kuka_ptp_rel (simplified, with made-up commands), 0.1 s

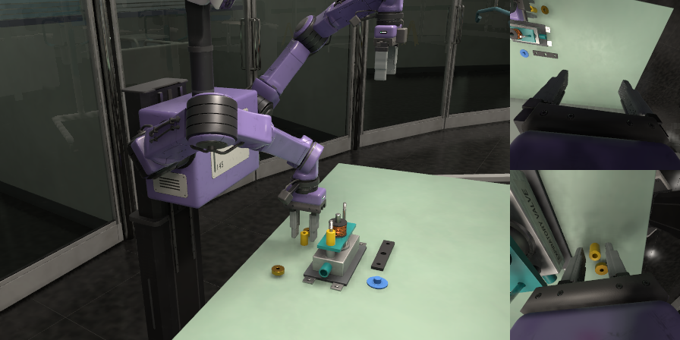R joints 121 27 58 122 -53 -73 12, 370 -58 30, 0 0 -100, -100 -4 0, 38. L joints 153 35 54 76 9 -139 86, 475 242 393, 0 0 -100, 0 100 0, 94. Torso joints 684. Base. Camera 793 -1079 609, -45 82 -35, 88 47 -3

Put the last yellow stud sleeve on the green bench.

R: PTP_REL {A1 1.49, A2 0.53, A3 0.86, A4 0.10, A5 2.39, A6 -1.38, A7 -0.35}
